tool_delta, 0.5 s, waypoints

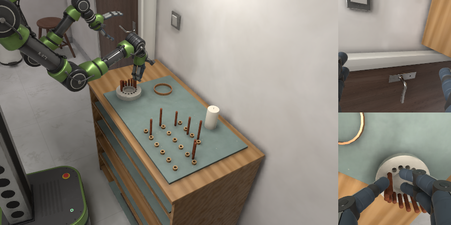R -106 841 1321, -6 100 -3, -37 -5 -93, 14, tips 0 -16 146, 12 15 147, -12 15 147. L -255 664 1554, 77 38 52, -31 93 -22, 126, tips 0 75 145, 12 -74 147, -12 -74 147. Base. Camera 1825, 4 63 78, 100 -6 0

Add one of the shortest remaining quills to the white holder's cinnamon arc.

R674595491505504499501t500500500i500500500m500500500 L501500500 B500500500
